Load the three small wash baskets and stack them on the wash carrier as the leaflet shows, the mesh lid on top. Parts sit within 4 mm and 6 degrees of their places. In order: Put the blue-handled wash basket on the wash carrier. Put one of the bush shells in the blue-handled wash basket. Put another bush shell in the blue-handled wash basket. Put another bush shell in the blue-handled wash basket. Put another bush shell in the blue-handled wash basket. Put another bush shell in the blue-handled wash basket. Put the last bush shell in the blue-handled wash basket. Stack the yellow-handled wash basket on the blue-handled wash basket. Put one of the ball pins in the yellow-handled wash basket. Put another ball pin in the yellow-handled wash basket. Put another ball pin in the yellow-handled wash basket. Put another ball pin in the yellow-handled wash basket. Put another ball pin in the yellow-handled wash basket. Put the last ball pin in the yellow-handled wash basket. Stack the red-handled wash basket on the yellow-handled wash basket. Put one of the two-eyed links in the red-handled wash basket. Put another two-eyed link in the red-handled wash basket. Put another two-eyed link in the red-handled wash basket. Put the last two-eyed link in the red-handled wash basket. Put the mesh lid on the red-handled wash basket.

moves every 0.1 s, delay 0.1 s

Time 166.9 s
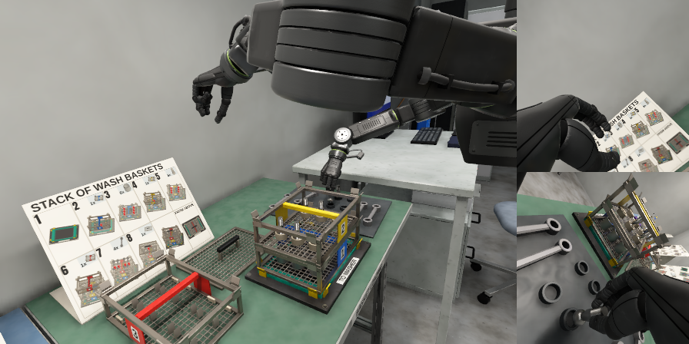C518 R563601507481598510454500411006t513530605i520549605m505547605r492534551l482533547e648531510 L476517413470593522574537444026t512480605i520441605m505442605r491466556l482467550e519494315

R502449491500501500500t501509497i499494498r500500498l500501498
R503455478r500501498
R505458465500502501500
R506463451500503501500i498494498r500501499l500501499
R508468441500504501500e513486502
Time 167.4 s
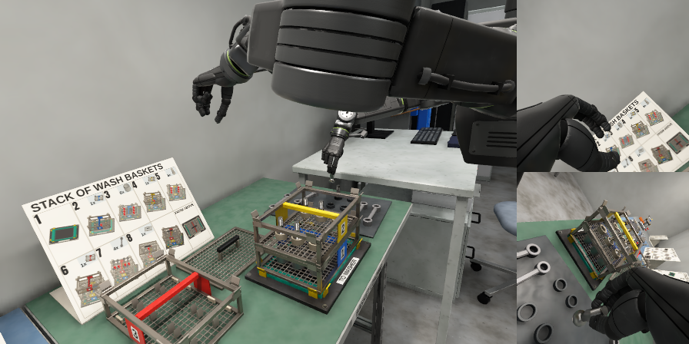C518 R564581500481598511453500412005t513530604i521549605m505547605r492534549l482534544e654524512 L476517413470593522574537444026t512480605i520441605m505442605r491466556l482467550e519494315

R506473435500505501500e505488502
R502478431500505501500r499501499l500501499
R495481430499505501500
R487483430499504500500
R480485433499504500500
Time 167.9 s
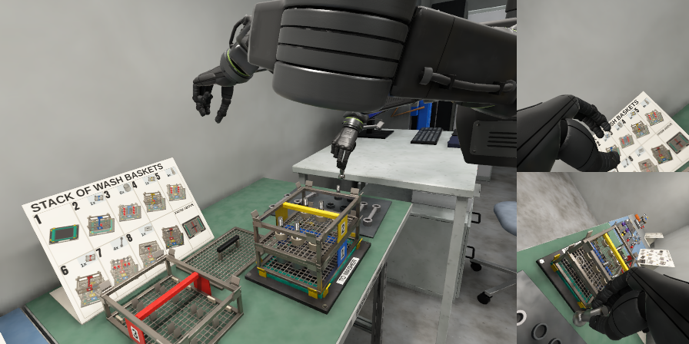C518 R565572476481597513447501415005t513530604i520549605m505547605r491535548l482535543e654521513 L477517413470593522574537444026t512480605i520441605m505442605r491466556l482467550e519494316

R474485434499505500500
R471485436498505500500
R471486437498504500500
R476488443498503500500e441506485
R483491452499503500500
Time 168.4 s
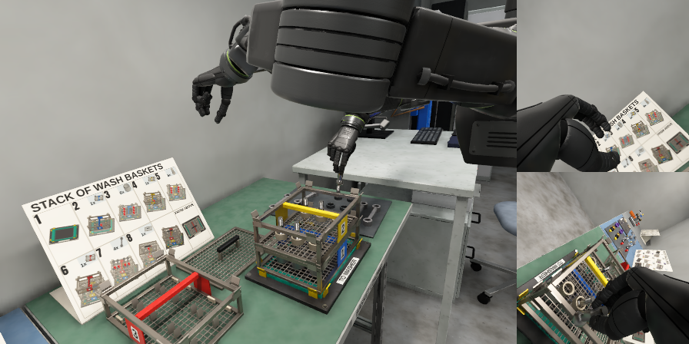C518 R555566449482598513442500419005t513530604i520549605m505547605r491535548l482535543e632525510 L476517413470593522574537444026t512480605i520441605m505442605r491466556l482467550e519494316

R490499467
R496510481
R500526492
R502537497
R502540499
